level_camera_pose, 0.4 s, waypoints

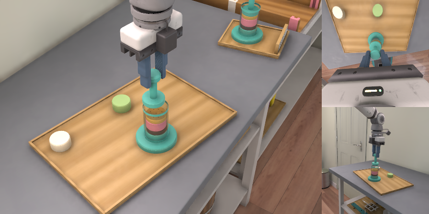R -22 496 642, -1 100 1, 68 0 73, 30. Camera 675, -1 67 74, 100 1 0
R494624410499600501568500573030

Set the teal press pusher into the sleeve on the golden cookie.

R495625410499600500568500573028
